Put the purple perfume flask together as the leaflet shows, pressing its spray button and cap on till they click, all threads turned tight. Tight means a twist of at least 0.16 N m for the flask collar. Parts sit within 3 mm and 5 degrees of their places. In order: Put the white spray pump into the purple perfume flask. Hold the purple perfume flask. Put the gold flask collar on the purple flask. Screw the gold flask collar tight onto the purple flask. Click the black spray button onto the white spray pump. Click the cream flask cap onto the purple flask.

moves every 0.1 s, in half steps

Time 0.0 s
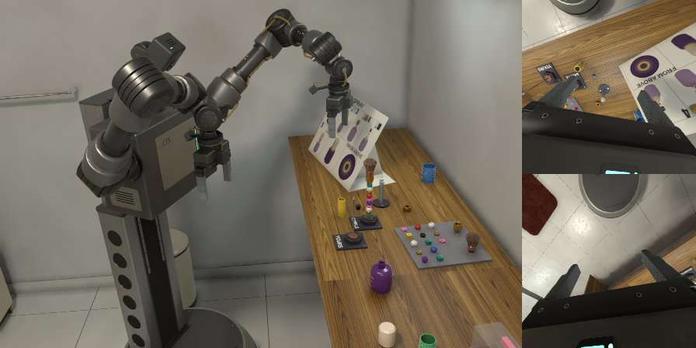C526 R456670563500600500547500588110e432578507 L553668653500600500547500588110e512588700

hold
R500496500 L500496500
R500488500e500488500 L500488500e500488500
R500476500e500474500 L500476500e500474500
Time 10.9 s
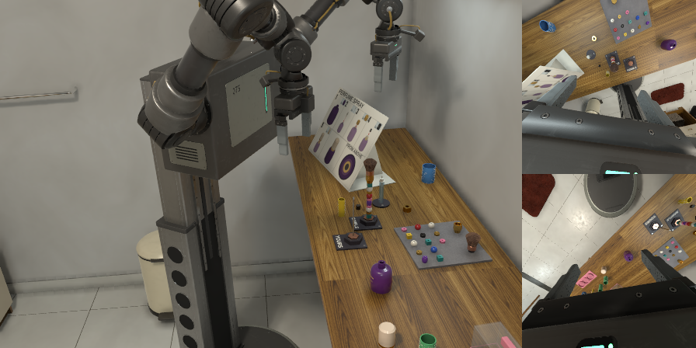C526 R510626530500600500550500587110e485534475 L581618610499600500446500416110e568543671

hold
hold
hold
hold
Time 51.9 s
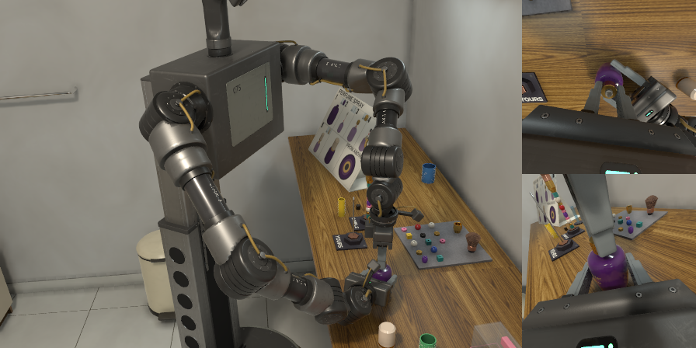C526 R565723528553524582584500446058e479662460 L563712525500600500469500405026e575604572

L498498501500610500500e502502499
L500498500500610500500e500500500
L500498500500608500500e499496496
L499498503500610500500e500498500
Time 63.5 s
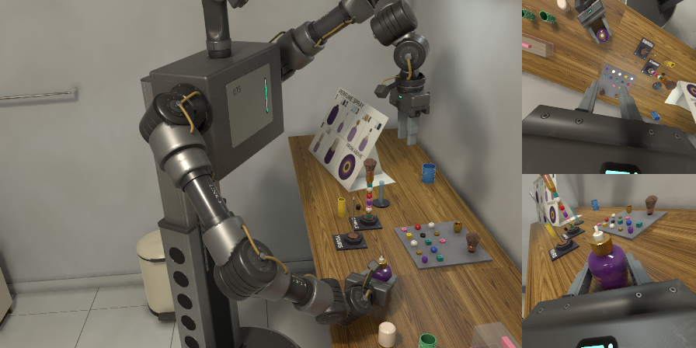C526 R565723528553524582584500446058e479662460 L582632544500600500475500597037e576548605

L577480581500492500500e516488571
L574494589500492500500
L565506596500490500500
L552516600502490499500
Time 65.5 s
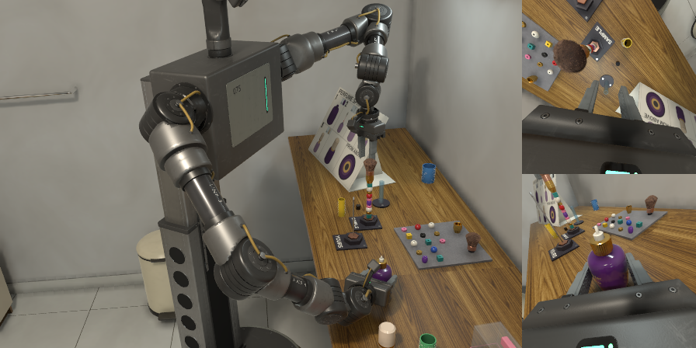C526 R565723528553524582584500446058e479662460 L571685626500600500446500584037e586588678

Re498500501 L471606533e496604525
L481608524e492598520
L488604515e491586510
L492590507e496564499
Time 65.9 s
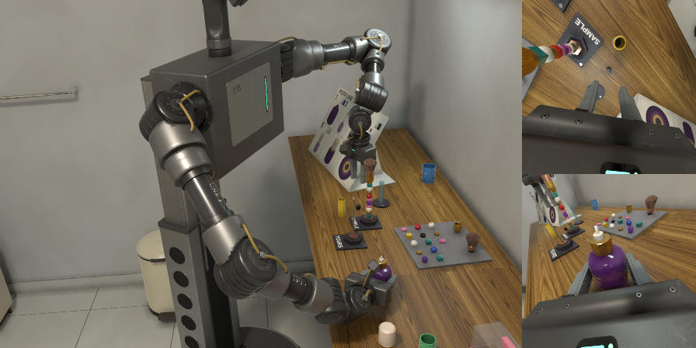C526 R565723528553524582584500446058e479662460 L566707631500600500445500584037e585609681

L495566504
L498538501
L500516500
hold
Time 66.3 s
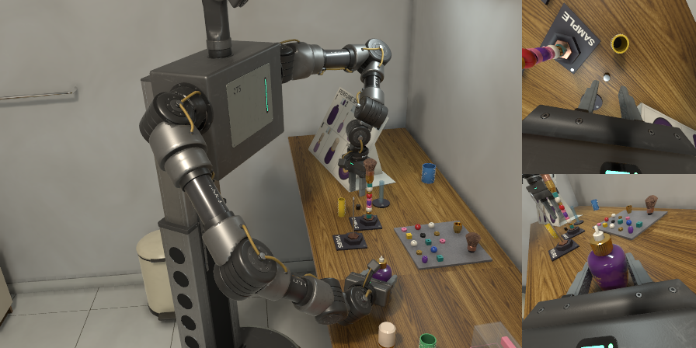C526 R565723528553524582584500446058e479662460 L566717632500600500446500584037e585615681

hold
hold
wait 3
L501520497500500500494
L504540494
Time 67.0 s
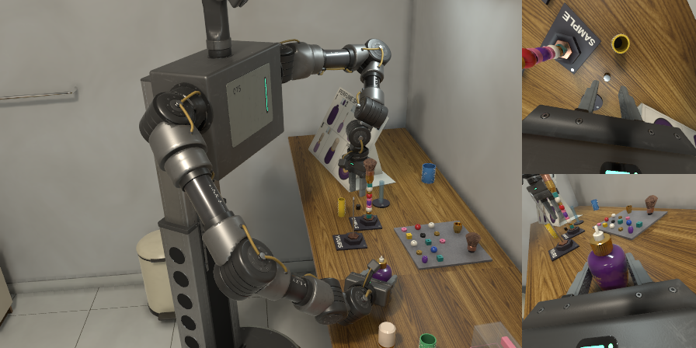C526 R565723528553524582584500446058e479662460 L566718632500600500445500584037e585615680

L504550494
L503550497
L502544499
L500536500
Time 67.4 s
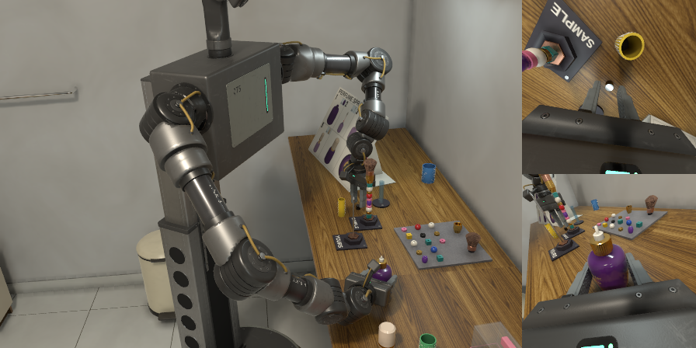C526 R565723528553524582584500446058e479662460 L567729631500600500445500584031e585622678

L500520500
hold
hold
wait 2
L500498500500500500470
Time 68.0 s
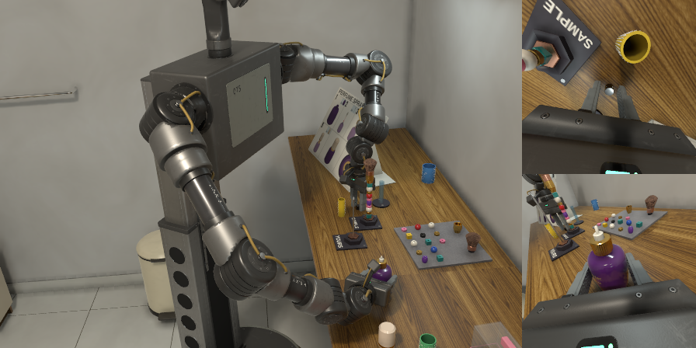C526 R565723528553524582584500446058e479662460 L567731631500600500445500584031e585623677

hold
L500500500
hold
hold
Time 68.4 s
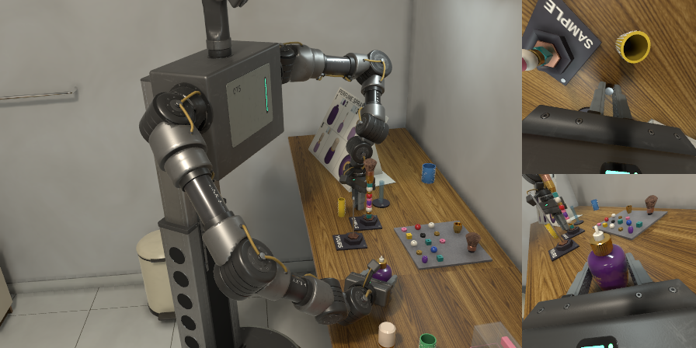C526 R565723528553524582584500446058e479662460 L567731631500600500445500584014e585623677

hold
L500496500
L500478500
L502452499
L506424492e509450501
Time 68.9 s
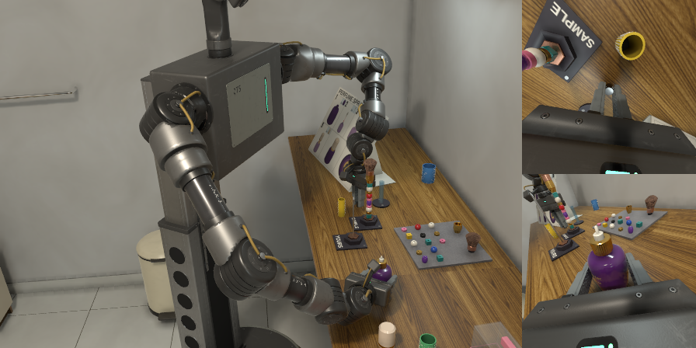C526 R565723528553524582584500446058e479662460 L567726631500600500446500584014e585621678

L515406482
L530404466
L544410451
L556424436
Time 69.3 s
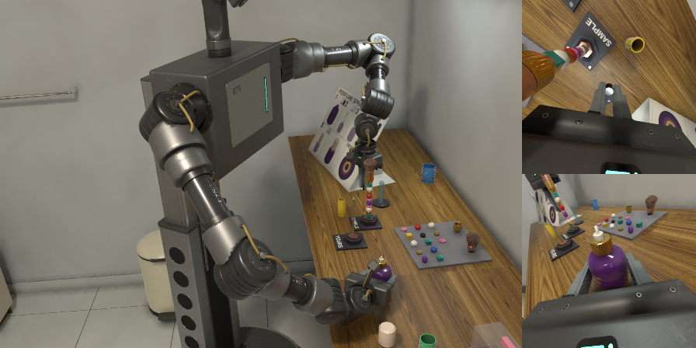C526 R565723528553524582584500446058e479662460 L572707624500600499445501584014e589608675

L562434429
L567442426e526452434
L567446426e522456435
L566446424e519456432
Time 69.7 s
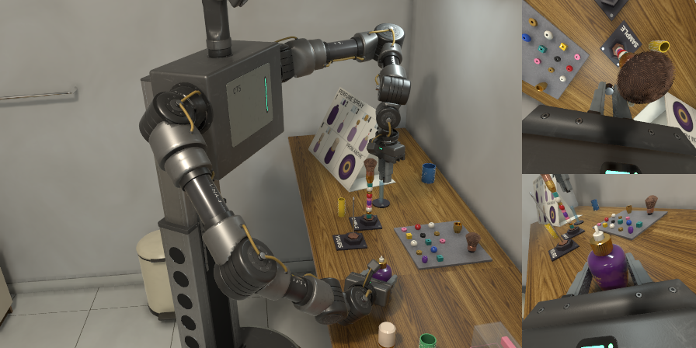C526 R565723528553524582584500446058e479662460 L586695609500600500445500584014e594598663

L564448422
L560450417
L554454411
L542458403
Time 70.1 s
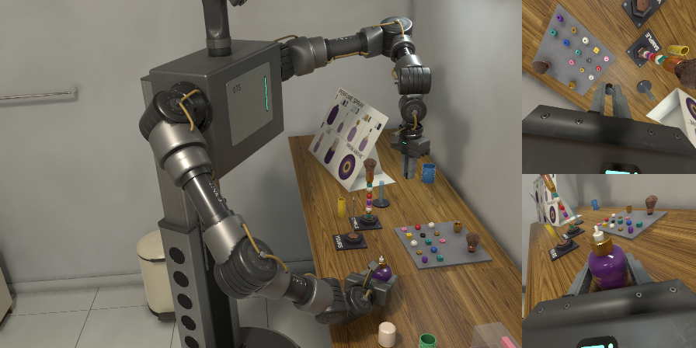C526 R565723528553524582584500446058e479662461 L598684592500600500445500584014e597591648

L529466396e502462397
L508480391e497466389
L489492389e493484390
L467506393
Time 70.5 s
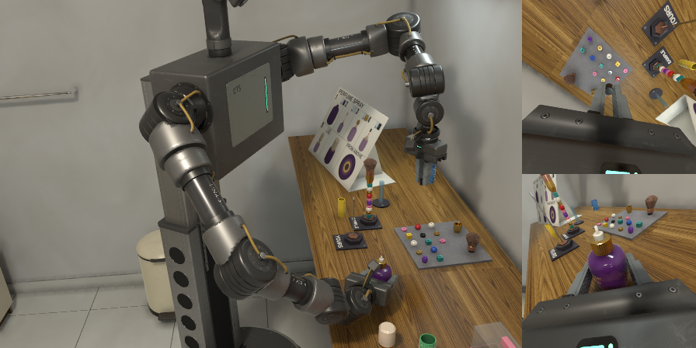C526 R565723528553524582584500446058e479662460 L601679570500600500445500584014e596586625

L451518403
L439528411
L430532416
L426536422
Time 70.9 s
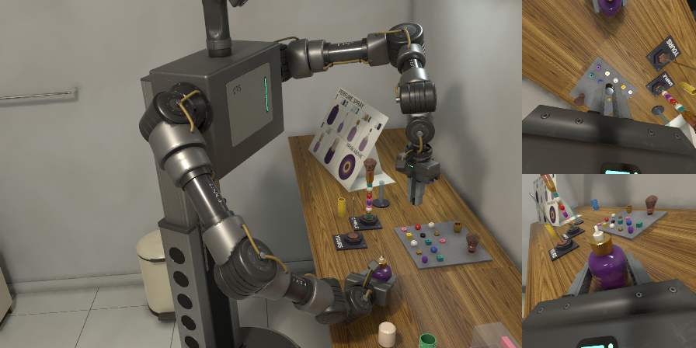C526 R565723528553524582584500446058e479662460 L589684550500600500445500584014e593590606

L425538425
L425540425
L423540425
L429544430
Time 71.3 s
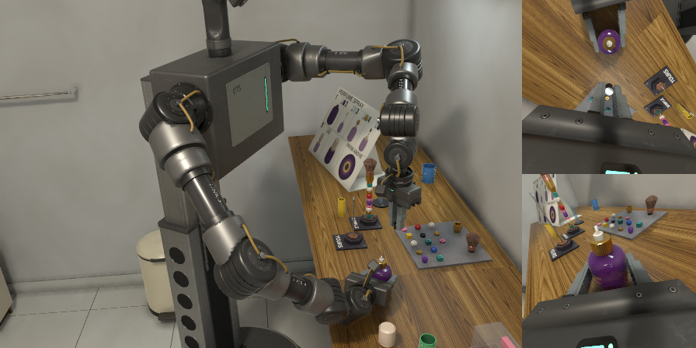C526 R565723528553524582584500446058e479662460 L573693535500600500445500584014e586598588

L438548437
L458546458
L478536478
L491520493
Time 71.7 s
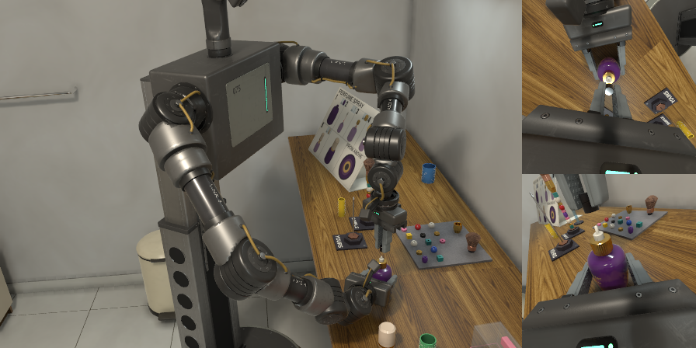C526 R565723528553524582584500446058e479662460 L563702525500600500445500584014e579605577

L498508501
hold
hold
hold
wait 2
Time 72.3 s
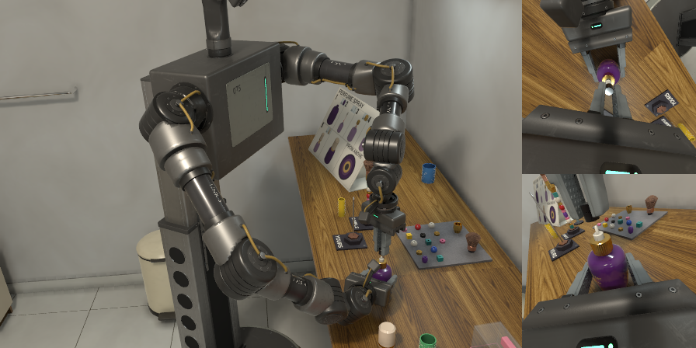C526 R565723528553524582584500446058e479662460 L563703525500600500445500584014e579606577

L501506497
L501512497
L499514498
L499514498
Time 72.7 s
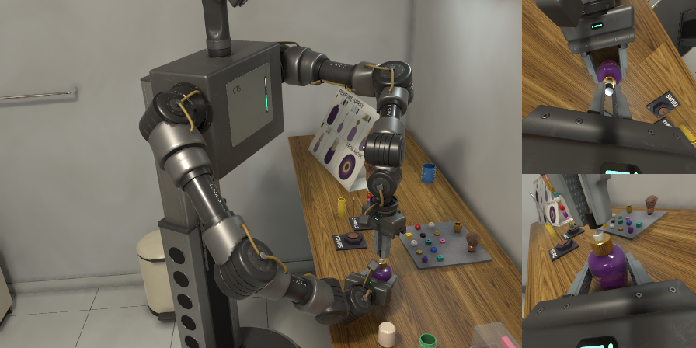C526 R565723528553524582584500446058e479662460 L563705524500600500446500584014e579607576

L500514500
L500516500
L500516500
L500520500
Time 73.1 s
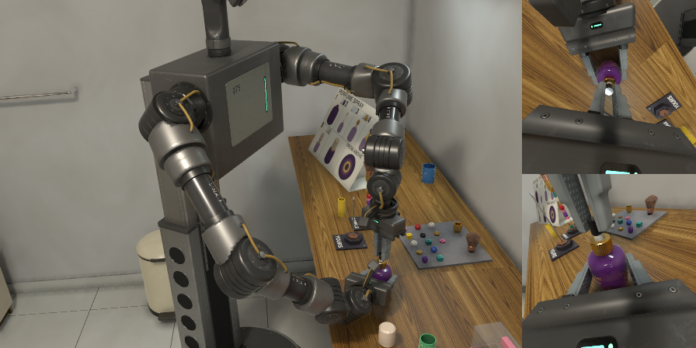C526 R565723528553524582584500446058e479662460 L563706524500600500445500584014e578609576

L500526500
L500530500
L500528500
hold
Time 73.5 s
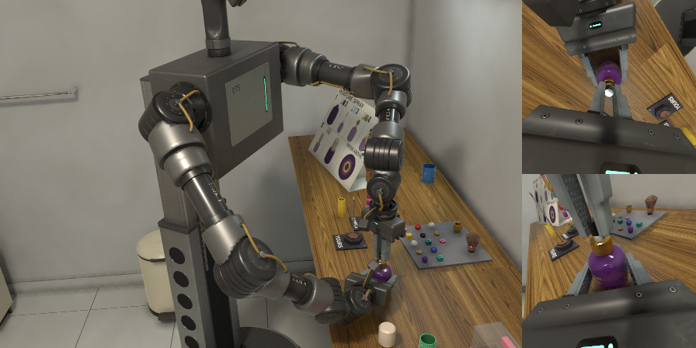C526 R565723528553524581584500446058e479662460 L563708524500600500445500584014e578610576

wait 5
L500514500
L500508500
L500500500
L500494500
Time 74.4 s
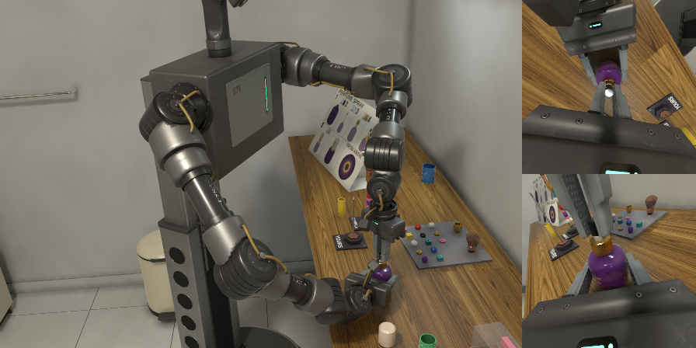C526 R565723528553524581584500446058e479662460 L563708524500600500446500584014e578609576

hold
hold
L500494500
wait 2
R500502500500500500522 L500496500500500500514
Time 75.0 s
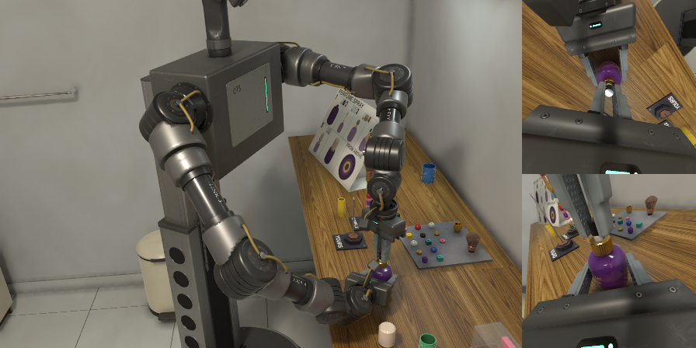C526 R565723528553524582584500446058e479662460 L563707524500600500445500584014e578609576

hold
hold
hold
R497498499 L501496502
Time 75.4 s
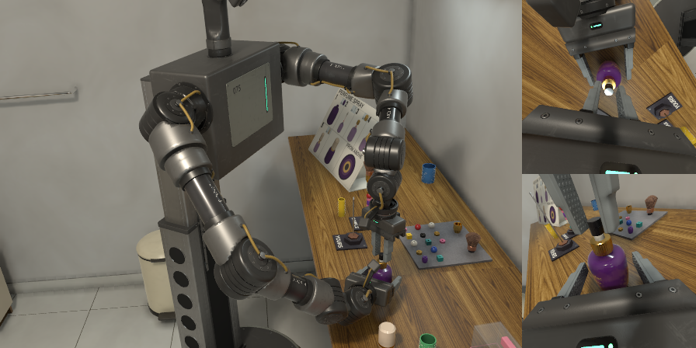C526 R565723528553524582584500446080e479662460 L563707524500600500445500584028e578609576

R490488484 L501480502
R480476467 L501458504
R469464454 L512440523
R465460449498500501500 L527432548
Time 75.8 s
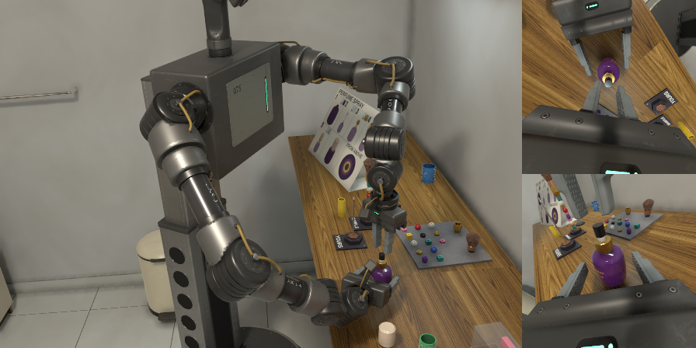C526 R561719522553524582584500446080e475659454 L564699526500600500446500584028e580603578

R473468452488500508500 L542444572
R482480462477500514500 L551464586
R487486464471500519500 L556476593e542468589
R491490461467500522500 L557482595
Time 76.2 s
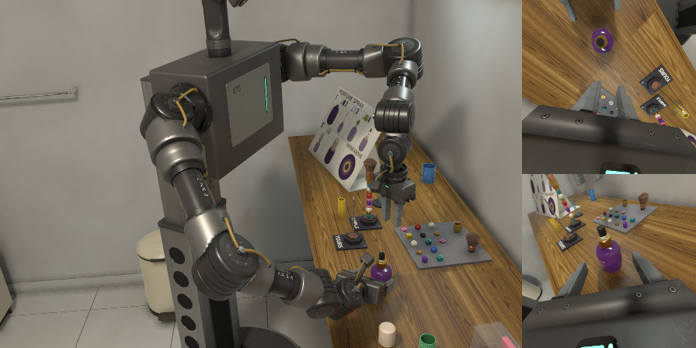C526 R557714514551536578584500445080e471647444 L572691540500600500445500584028e590595595

R492492458467498522500 L556482593
R493492456466498523500 L556482593
R496494457466500523500 L553484590
R500492458465500521500 L549486585
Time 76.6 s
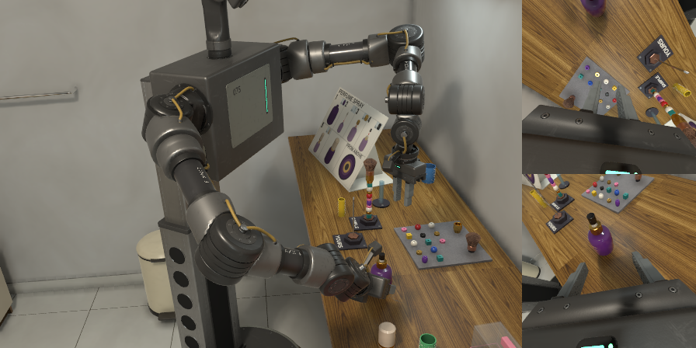C526 R555712504542564564584500445080e475634440 L586686562500600500445500584028e596591616

R500494458466500523500e540438501 L537490563
R501494453466500523500e549436506 L525492542
R501496453467500522500 L513496519
R501494453466500523500
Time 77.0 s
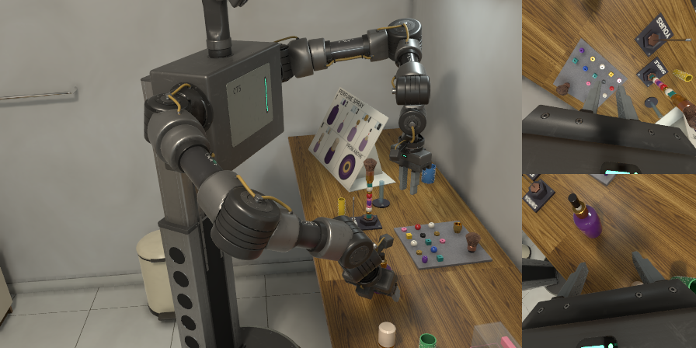C526 R555711494530583546584500445080e484622440 L591685572500600500445500584028e597590626

R501492453466500523500
R502492453466500523500
R503492454466498523500
R501492455466498523500
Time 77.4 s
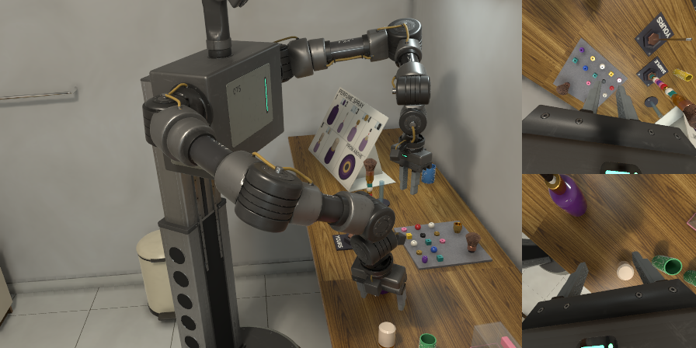C526 R556709484516596525584500446080e495612446 L592685571500600500445500584028e597590626

R499492456467500522500
R500492458469500519500
R501494468476500515500
R501496478482500510500
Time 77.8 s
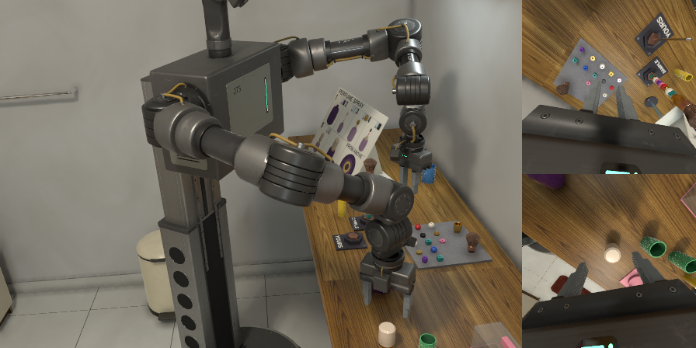C526 R556708476502600504584500446080e505607454 L592685571500600500445500584028e597590626

R500496489
hold
hold
hold
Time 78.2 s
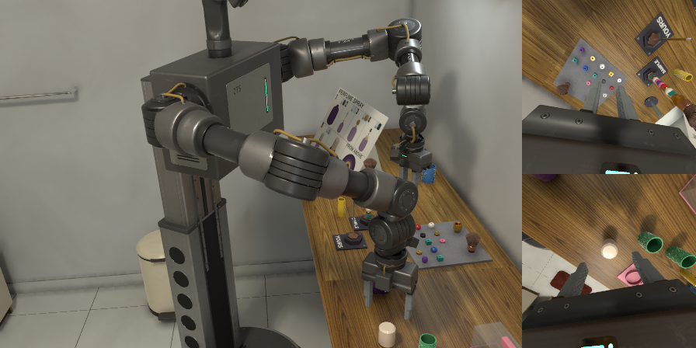C526 R556707474500600500584500446080e507606456 L591685571500600500445500584028e597590626

hold
hold
hold
R500520500500500500473
R500538500
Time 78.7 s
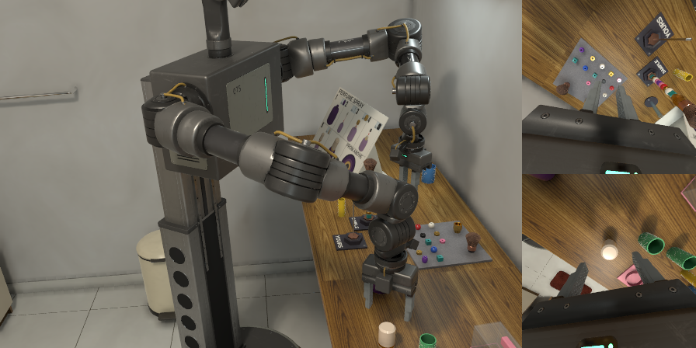C526 R556709475500600500584500446080e507607456 L591685572500600500445500584028e597590626

R500550500
R501548497
R502548499
R500544500
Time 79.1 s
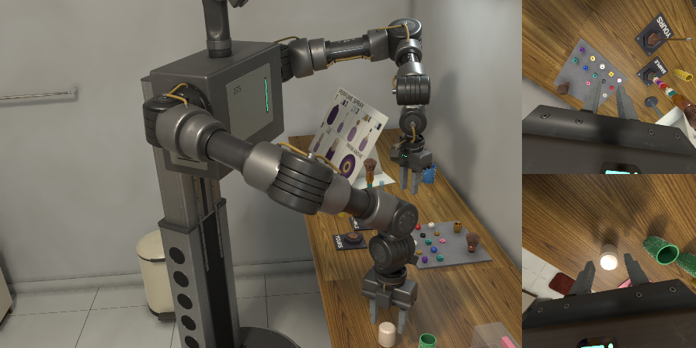C526 R556720474500600500584500446053e508614458 L592685571500600500445500584028e597590626

R500540500
R498534501
R500520500
R500506500
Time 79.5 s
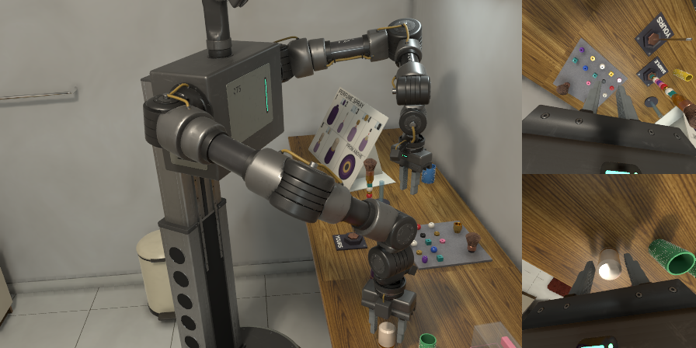C526 R556726474500600500584500446053e509619460 L592685571500600500445500584028e597590626

hold
hold
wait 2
R500500500500500500469
hold
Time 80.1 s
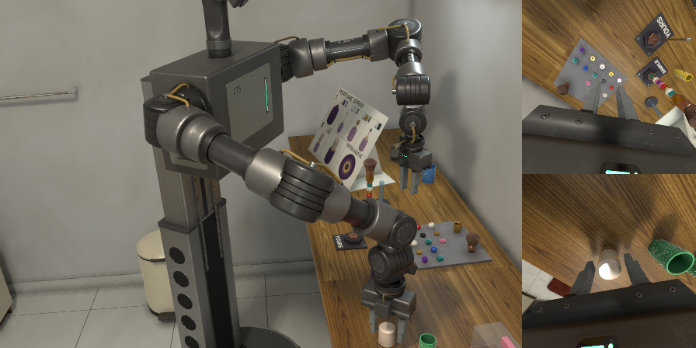C526 R556726474500600500584500446049e509619460 L592685571500600500445500584028e597590626

hold
hold
hold
hold
R501488502
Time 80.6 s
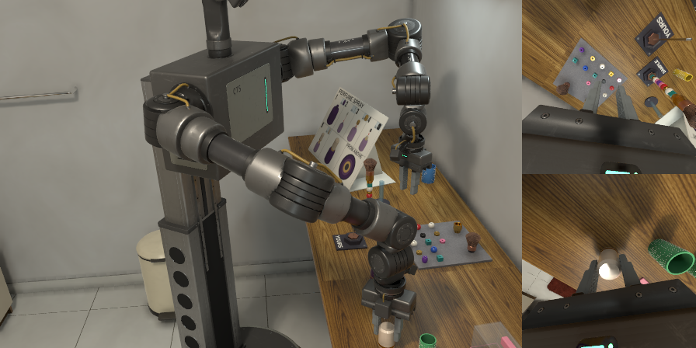C526 R556726474500600500584500446037e509619460 L592685571500600500445500584028e597590626

R499466504
R502444516
R504428541
R509424567
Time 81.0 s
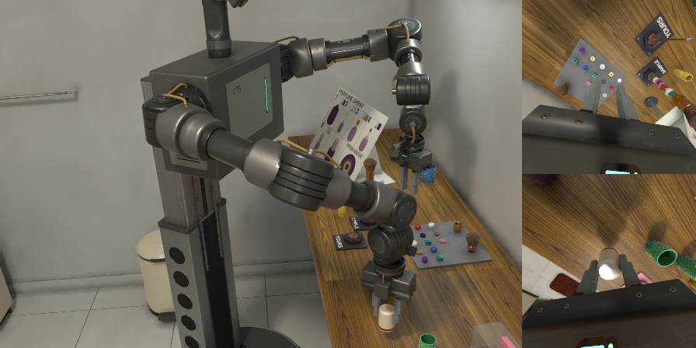C526 R557714480501600500584499446037e509612459 L591685571500600500445500584028e597590626

R513432585
R514442593
R513446597
R513448597
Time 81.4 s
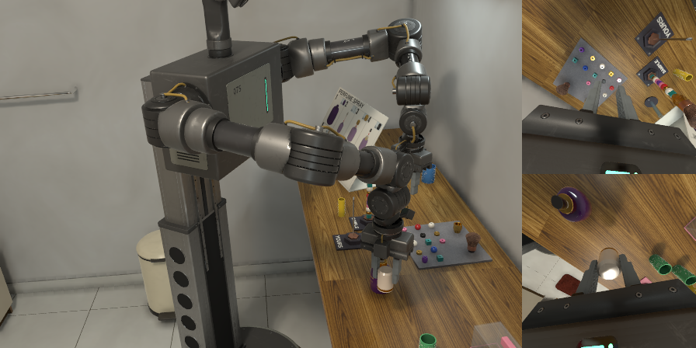C526 R559703497501600500584499446037e515605466 L592685572500600500445500584028e597590626

R511450598
R513454597e536470561
R513460597
R511478579
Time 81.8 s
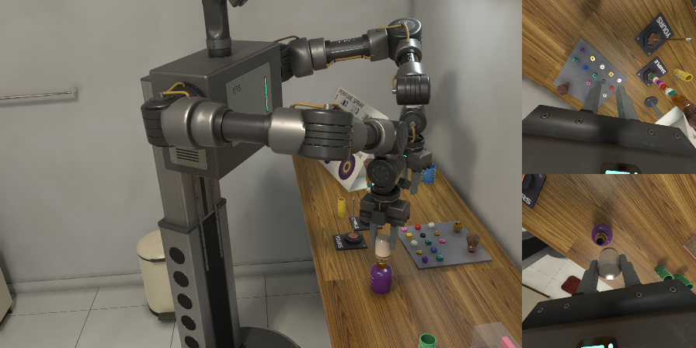C526 R562692519500600500584500446037e523599478 L591685572500600500445500584028e597589626

R508500552
R503512527
L499498498
hold
